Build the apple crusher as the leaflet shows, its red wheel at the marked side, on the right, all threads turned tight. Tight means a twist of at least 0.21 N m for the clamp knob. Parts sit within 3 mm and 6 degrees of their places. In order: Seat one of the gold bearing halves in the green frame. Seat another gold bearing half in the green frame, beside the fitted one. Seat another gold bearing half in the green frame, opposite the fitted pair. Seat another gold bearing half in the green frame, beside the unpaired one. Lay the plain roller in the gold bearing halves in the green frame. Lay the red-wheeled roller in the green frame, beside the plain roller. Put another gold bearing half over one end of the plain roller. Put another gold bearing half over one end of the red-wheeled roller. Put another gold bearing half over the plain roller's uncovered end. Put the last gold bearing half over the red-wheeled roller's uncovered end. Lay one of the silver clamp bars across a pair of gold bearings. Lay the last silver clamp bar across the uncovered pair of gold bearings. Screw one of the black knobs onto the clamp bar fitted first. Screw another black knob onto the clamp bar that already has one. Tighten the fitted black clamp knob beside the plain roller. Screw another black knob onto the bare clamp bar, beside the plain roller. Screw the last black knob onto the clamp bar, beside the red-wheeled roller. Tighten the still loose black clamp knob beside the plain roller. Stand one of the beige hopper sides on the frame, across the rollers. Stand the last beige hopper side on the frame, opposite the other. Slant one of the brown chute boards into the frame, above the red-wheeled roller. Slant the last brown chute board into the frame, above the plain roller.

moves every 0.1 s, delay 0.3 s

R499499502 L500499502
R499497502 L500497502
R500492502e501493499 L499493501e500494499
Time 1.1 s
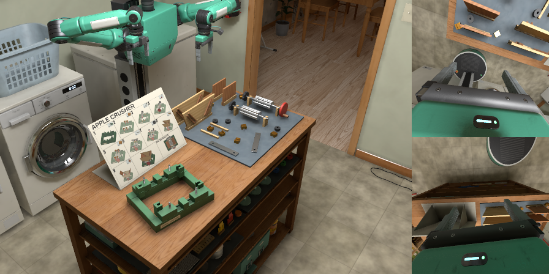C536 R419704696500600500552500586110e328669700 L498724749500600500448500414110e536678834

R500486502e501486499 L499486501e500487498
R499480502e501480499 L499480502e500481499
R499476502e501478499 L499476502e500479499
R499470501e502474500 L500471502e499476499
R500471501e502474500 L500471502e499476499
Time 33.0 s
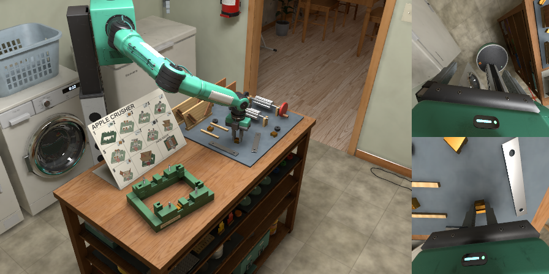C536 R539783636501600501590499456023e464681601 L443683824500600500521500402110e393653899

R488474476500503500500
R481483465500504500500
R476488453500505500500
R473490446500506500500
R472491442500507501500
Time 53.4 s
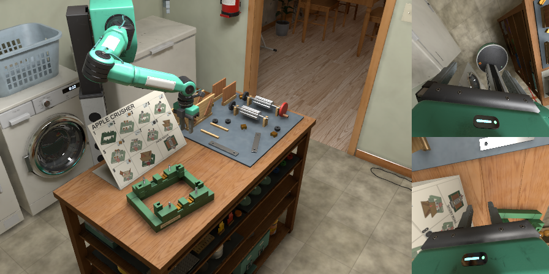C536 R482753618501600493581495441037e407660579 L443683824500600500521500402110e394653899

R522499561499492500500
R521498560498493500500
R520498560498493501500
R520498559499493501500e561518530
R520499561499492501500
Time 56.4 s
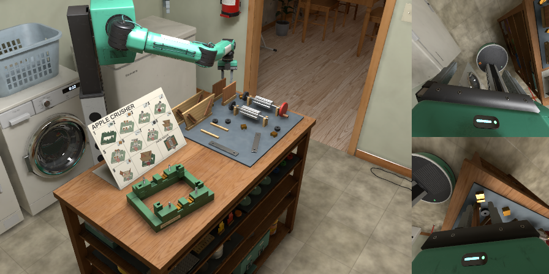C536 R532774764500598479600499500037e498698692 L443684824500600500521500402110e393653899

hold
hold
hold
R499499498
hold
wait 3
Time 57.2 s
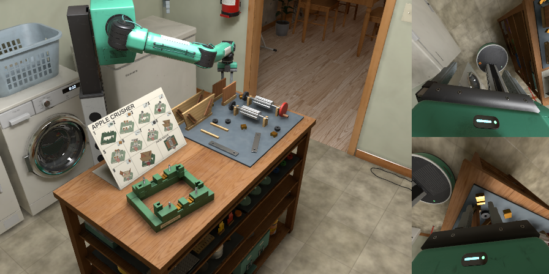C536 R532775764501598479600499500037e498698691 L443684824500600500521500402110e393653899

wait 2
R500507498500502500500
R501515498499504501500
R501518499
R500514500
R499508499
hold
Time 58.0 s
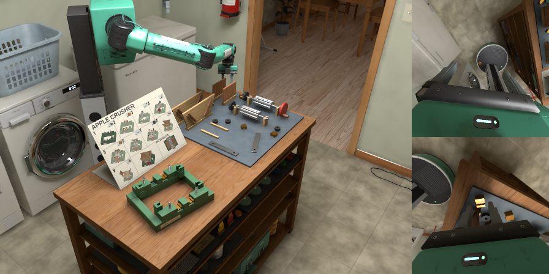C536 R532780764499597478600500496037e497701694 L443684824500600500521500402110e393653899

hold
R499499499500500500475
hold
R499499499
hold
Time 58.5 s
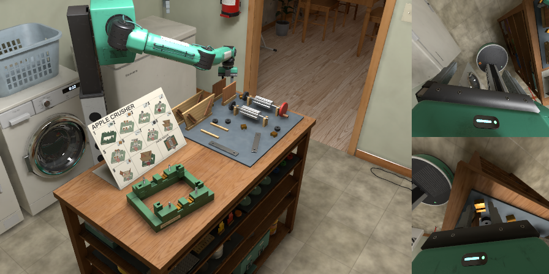C536 R532782764499597478600500496037e496702694 L443683824500600500521500402110e393653899

hold
hold
R499489498
R499477498
R500464499
R499456499
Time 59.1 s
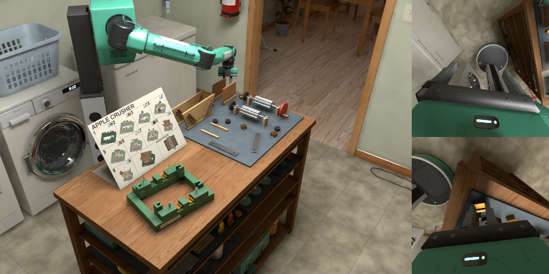C536 R532781764499597478600500496023e496701694 L443684824500600500521500402110e393653899

R499452499
R499451498
R498452496
R497453491500501500500
R494460481500502500500
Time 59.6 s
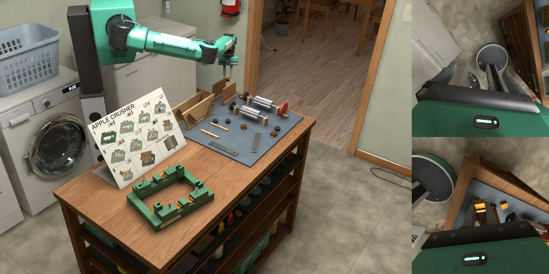C536 R532759764499598478600500496023e500690689 L443684824500600500521500402110e393653899

R490469471500503500500
R485483456500505500500
R482493446500506500500
R479501439500507501500
R478504436500507501500
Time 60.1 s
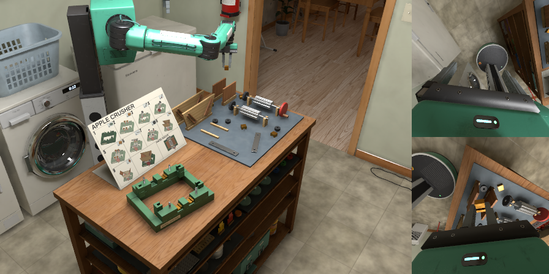C536 R528742752499598478600499492023e502682675 L443684824500600500521500402110e393653899

R478505436500507501500
R478505436500507500500
R477506436500507500500
R477506436500507500500
R477505436500507500500
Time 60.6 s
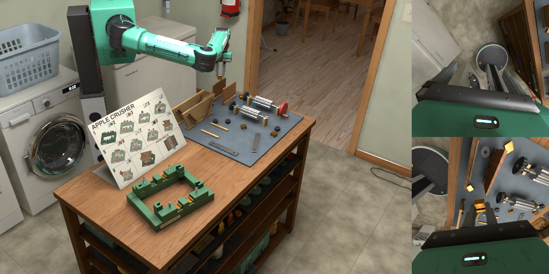C536 R518743721497598479598499480023e495683642 L443683824500600500522500402110e393653899

R477505437500507501500
R476506437500507501500
R477505438500508500500
R476504439500508500500
R475504439500507500500
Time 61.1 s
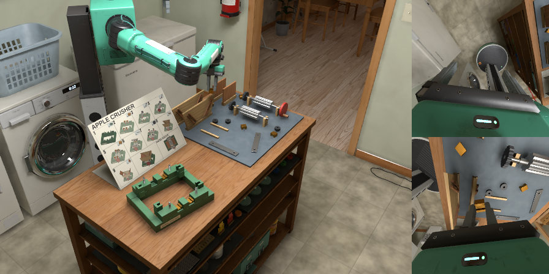C536 R506746688494598481595499468023e476681612 L443683824500600500521500402110e393653899

R475505439500507500500
R475505439500507500500
R475504439500507500500
R475504440500507500500
R475504440500507500500
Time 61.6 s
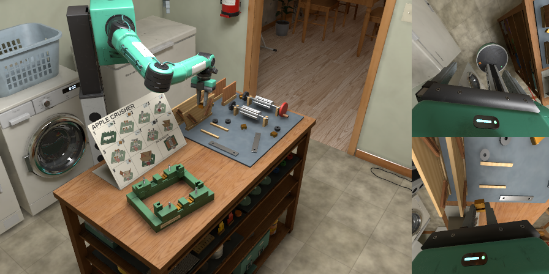C536 R493750656492598482589499455023e447675590 L443683824500600500521500402110e393653899

R474504440500507500500
R474504440499507500500e448481490
R474504440499507500500e448483493
R473504441500507500500
R472504441500507500500
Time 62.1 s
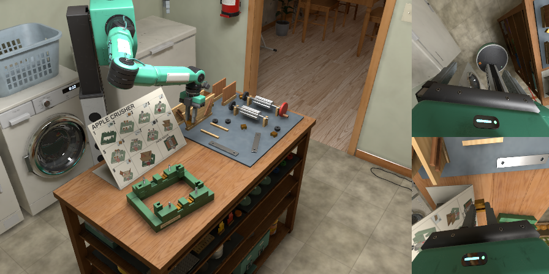C536 R480752624490598483583499444023e417664580 L443683824500600500521500402110e394653899

R472504441499507500500
R473504441499507500500e465487503
R473504442500507500500e470491504
R472504442500507500500e474492504
R471504441499506500500e478491505
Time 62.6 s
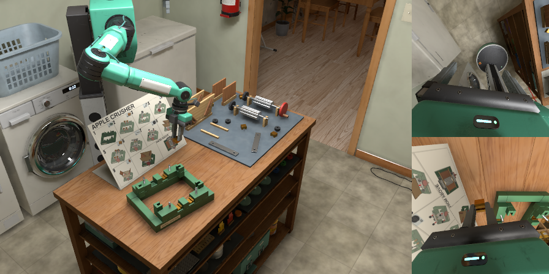C536 R466755592487598484575499434023e394655580 L443683824500600500521500402110e394653899

R471504441499506500500e483494504
R473504446499506500500e487498503
R476504451499506500500e490498502
R481510463499505500500e498503500
R486514475e502504499
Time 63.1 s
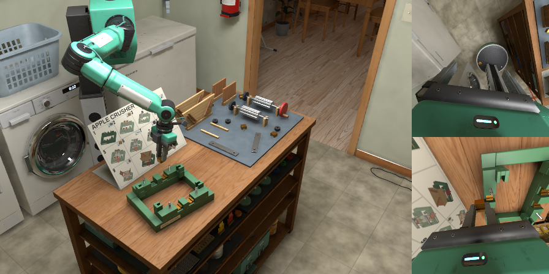C536 R451758562485598486567500426023e383652582 L443683824500600500521500402110e394653899

R493517488499501500500e507505498
R496517495e510507497
R498510500
hold
hold
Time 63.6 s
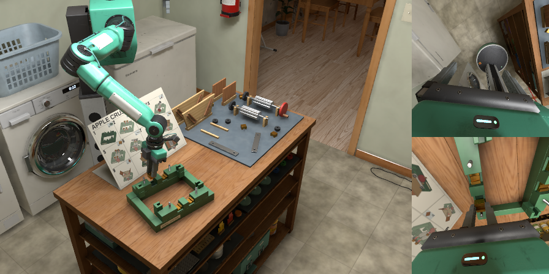C536 R445766550484598486564499423023e385654582 L443683824500600500521500402110e394653899

R499498501
hold
hold
R500499502
hold
hold
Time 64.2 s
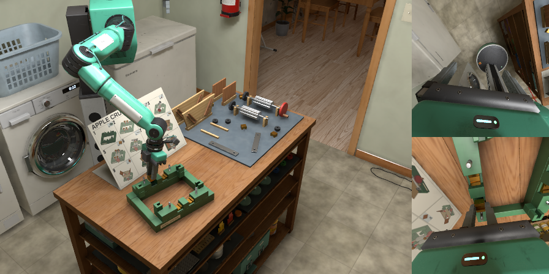C536 R445767550484598486564499423023e385655582 L443683824500600500521500402110e394653899

hold
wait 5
R498498501
hold
hold
hold
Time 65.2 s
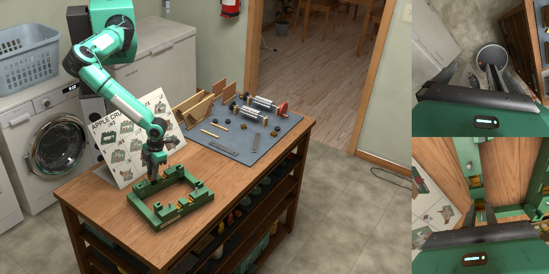C536 R445767550484598486564499423023e385655582 L443683824500600500521500402110e394653899

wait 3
R499499501500501500500
R499499502
R499501502
R499503502
R499504501501500500500
R499504501
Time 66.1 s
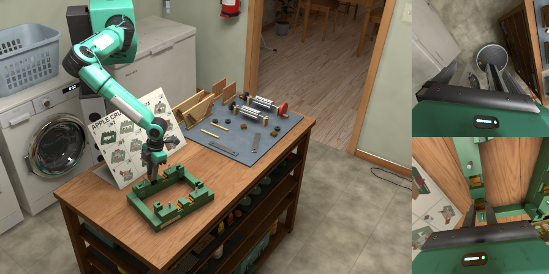C536 R445767551484598486563499422023e385655582 L443683824500600500521500402110e394653899

R499506501
R499505501
R499504501
R499504501
R499504501
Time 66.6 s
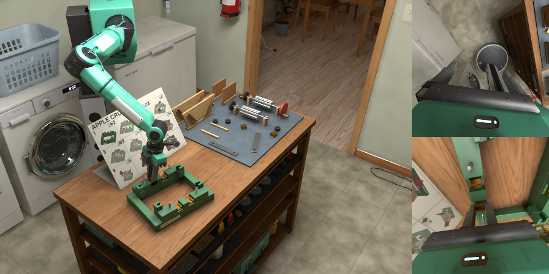C536 R445770551484598487563500422023e387656581 L443683824500600500521500402110e394653899

R499504501
R500504501
R500504501
R499504501
R499503501
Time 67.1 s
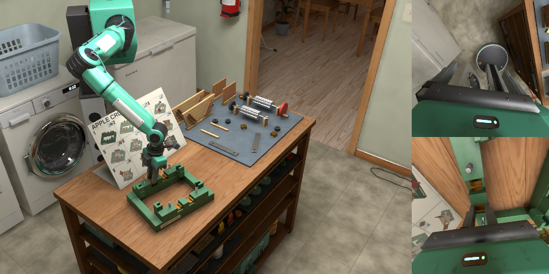C536 R445773551484598487563500422023e389656581 L443683824500600500521500402110e394653899

R499501501
hold
hold
R499499501500500500510
R499499501500500500506
hold
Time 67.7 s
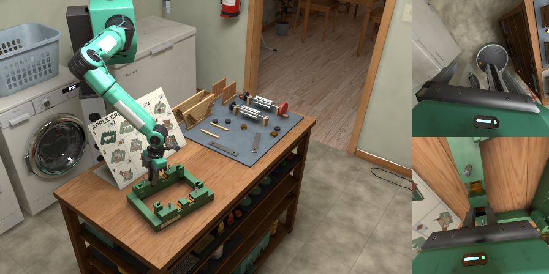C536 R445775551484598487563500422023e390657581 L443683824500600500521500402110e394653899

hold
hold
hold
R499488501
R499477501e484495503
R500467502
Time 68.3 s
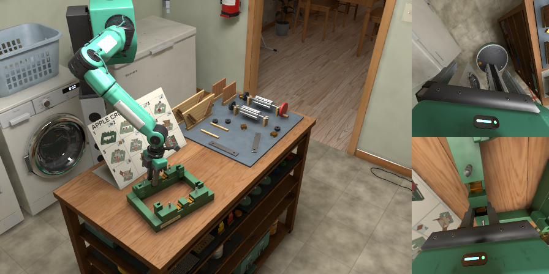C536 R445775551484598487563500422029e390657581 L443683824500600500521500402110e394653899

R502463505
R508469513
R516479522501499499500
R527489533502498499500e507504498
R534494542502498499500e516507496
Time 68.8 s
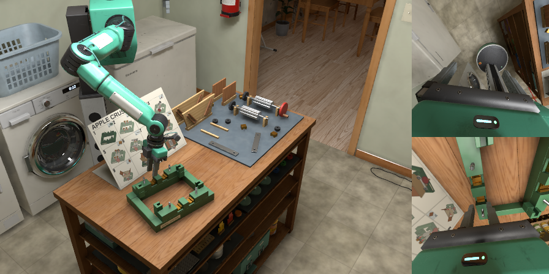C536 R447760553484598487563500422029e383652582 L443683824500600500521500402110e394653899

R539497548501498499500e525509495
R540498550501498499540e530509495
R541497552502497499540e532513495
R540496551502497498540e533514496
R541497551502498498540e539515498
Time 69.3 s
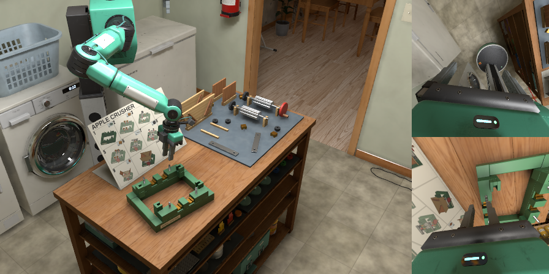C536 R465757574487598489566500425034e392656581 L443683824500600500521500402110e394654899

R541498551502498498536e543516500
R541497552502497499500
R541496551502497498500
R540497551
R540497551501498498500
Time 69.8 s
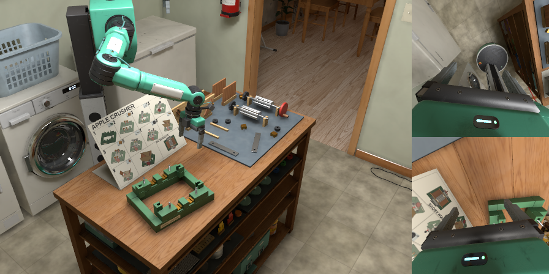C536 R488756601490599491569501428110e412663580 L443683824500600500521500402110e394653899

R541496551502497498500
R541497551502497498500
R541497551501498498500e551513520
R541497551501498498500e551512524
R542496551502497498500e551511528
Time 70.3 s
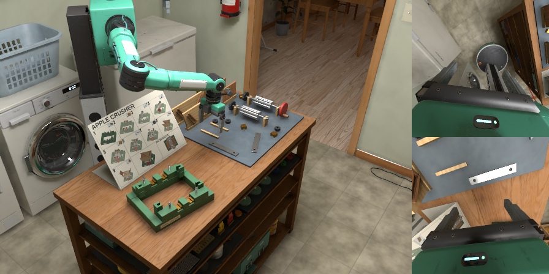C536 R510755628493600494572501431110e438672585 L443683824500600500521500402110e394653899

R541497551502497498500e549511531
R542496551501497498500
R541496551501498498500
R541497551501498498500
R541497551502497497500
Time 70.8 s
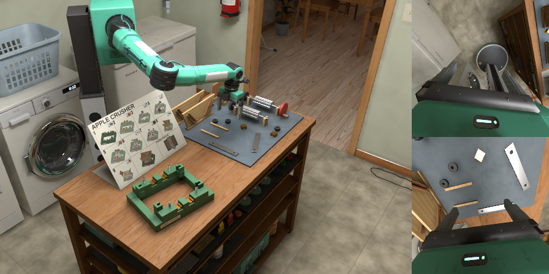C536 R533753654495600496575501434110e464678600 L443683824500600500521500402110e393653899

R538497547
R534497542501498498500
R527502534501498498500
R519509524e517505528
R510515512e510505518
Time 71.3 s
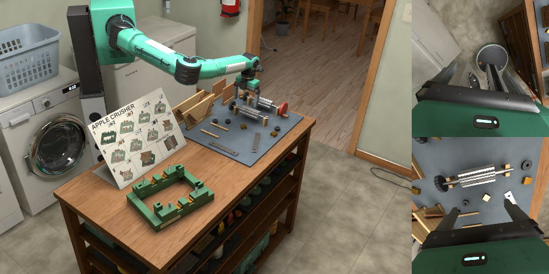C536 R554752679498600498578500437110e484682622 L443683824500600500521500402110e393653899

R504515504
R500511500
hold
hold
hold
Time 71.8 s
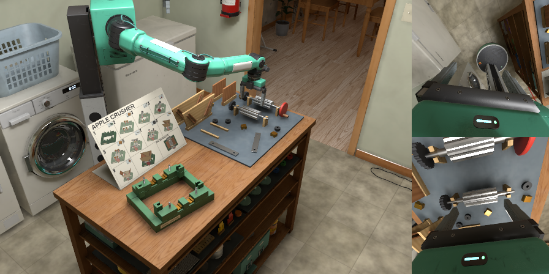C536 R560759686499600498578500438110e489685630 L443683824500600500521500402110e393653899

hold
R499499499
R499499498
hold
hold
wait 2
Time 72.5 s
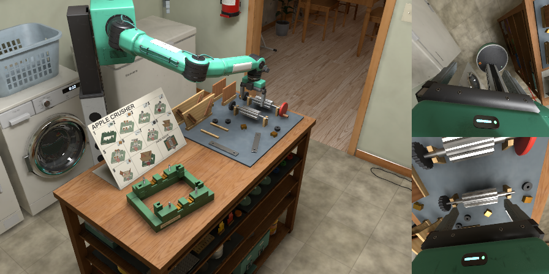C536 R560759686499600498578500438110e488685630 L443683824500600500522500402110e393653899

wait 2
R498508500501499499500
R498516500502499498500
R498521500502500498500
R498520499
R499519500
R499516500
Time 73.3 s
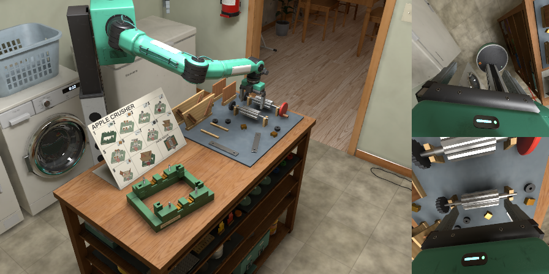C536 R559765686501600500579499439110e488687629 L443683824500600500521500402110e393653899

R499509500
hold
hold
R499499499500500500481
R499499500
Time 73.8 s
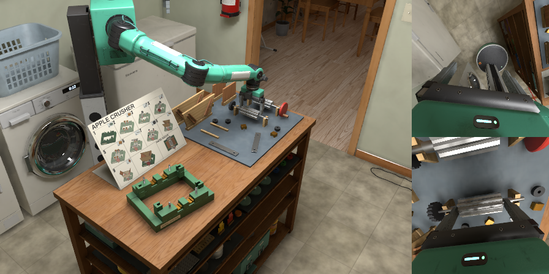C536 R559771686501600501579499438110e488690630 L443683824500600500521500402110e393653899

R499499500
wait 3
R499489500
R499478499
R497466496
R493461492
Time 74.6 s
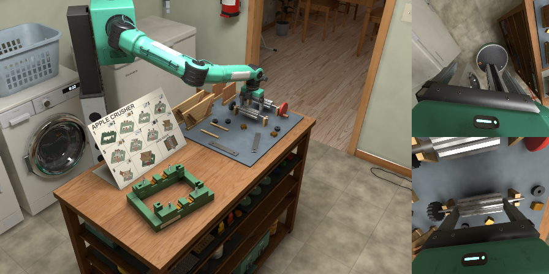C536 R559771686501600500579499438102e488690630 L443683824500600500521500402110e393653899

R487468482500501500500
R481480471
R472490458500502500500
R467493450501502500500
R464494445500503501500
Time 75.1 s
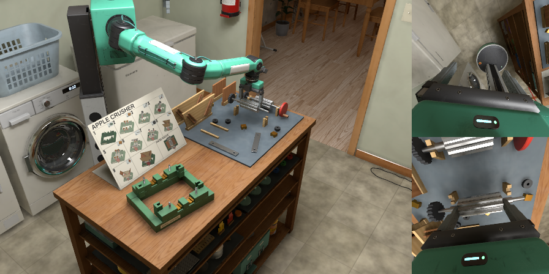C536 R556757681502600500578499438102e483683620 L443683824500600500521500402110e393653899

R463493445500503501500
R463493445
R463493445500502500500
R463493445500503500500
R464493446500503501500
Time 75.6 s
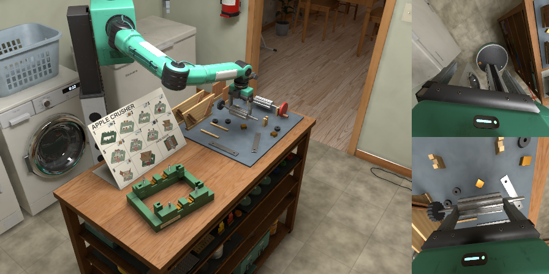C536 R539755654502600500576499435102e461679598 L443683824500600500521500402110e393653899

R463494445500502501500
R464494446500502500500
R463493446500503500500
R463493446500503500500
R463493446500503501500
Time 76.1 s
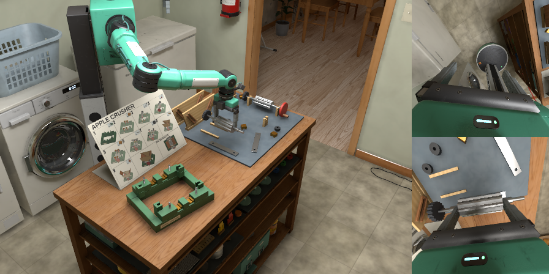C536 R520753625502600500573499432102e435671585 L443683824500600500521500402110e393653899

R464493446e459489492
R464493445499502500500
R464493445500503500500
R463493446500503500500
R463493446500503500500
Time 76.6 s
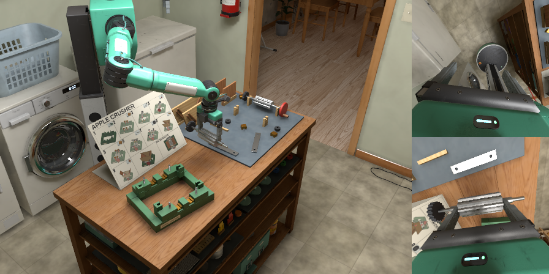C536 R501751596501600500570500429102e412663580 L443683824500600500521500402110e393653899

R463493446499502500500
R463493445499502501500e474494502
R464493446499503501500e478497502
R464493446500503500500e481498502
R464493447500503500500e484499502
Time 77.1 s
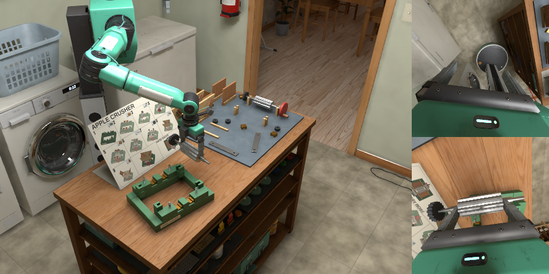C536 R482749567501600500567499426102e395658580 L443683824500600500521500402110e393653899

R467494452
R472500460499502500500
R479508471
R488517483
R494522492
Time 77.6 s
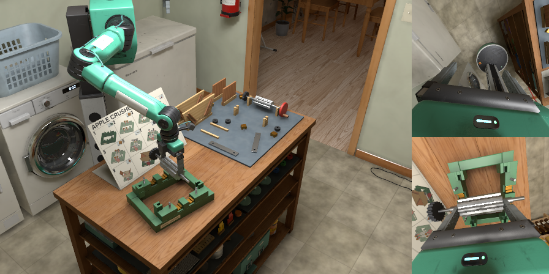C536 R464748540501600500564500423102e387657581 L443683823500600500521500402110e393653899

R497523498
R498521500e508508499
R499517501
R499513502
R498507502
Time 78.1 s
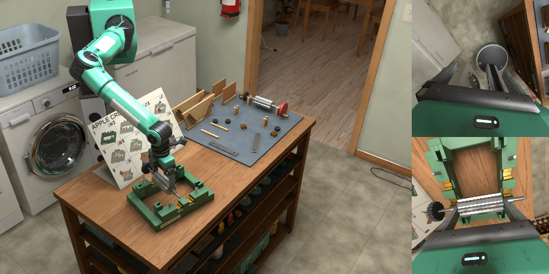C536 R459759533501600499563499422102e391661580 L443683824500600500521500402110e393653899

hold
hold
hold
hold
hold
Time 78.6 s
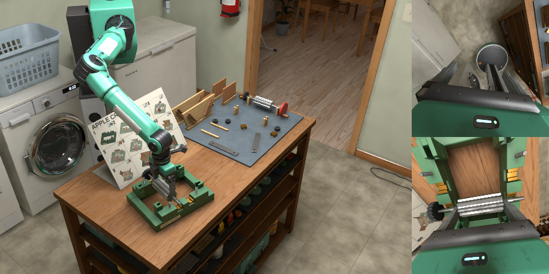C536 R459765533501600499563499422102e394662580 L443683824500600500521500402110e393653899

R499496502
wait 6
R498497501501500500500
R497497501
R497498501
R497500501
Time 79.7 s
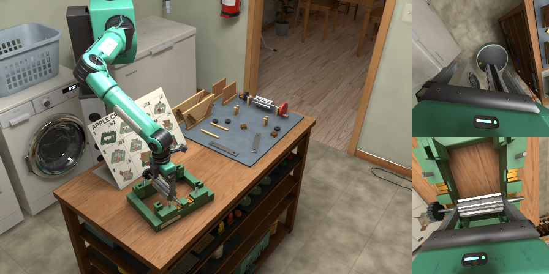C536 R459765533501600500563499422102e393662580 L443683824500600500521500402110e393653899

R498501501
R499502501
R499502502
R499502502
R498501501
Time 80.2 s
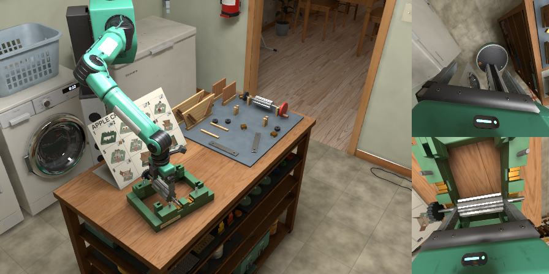C536 R459767533501600500563500422102e394662580 L443683824500600500521500402110e393653899

R498501501
R498501501
R499501501
R499501501
R499501501
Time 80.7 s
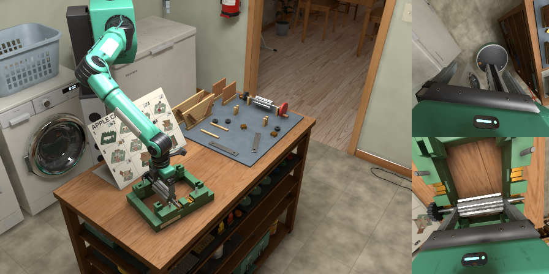C536 R459769533501600500563500422102e395663580 L443683824500600500521500402110e393653899

R499500501
hold
hold
hold
R498500501500500500510
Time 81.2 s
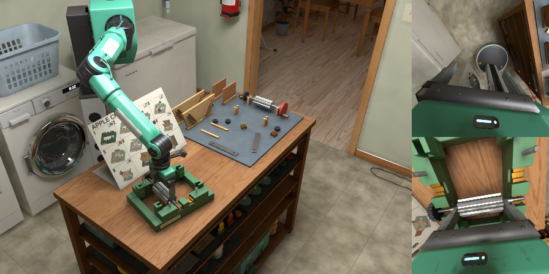C536 R459771533501600500563500422102e396663579 L443683824500600500521500402110e393653899

hold
hold
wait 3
R499488501
R500477501e488497501
R500468503
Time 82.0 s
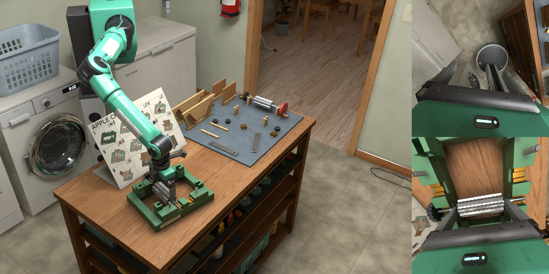C536 R459771533501600500563500422110e397664579 L443683824500600500521500402110e394653899

R503466507
R509471515500499500500
R516482525
R524491538
R529496546500498500500e508500499
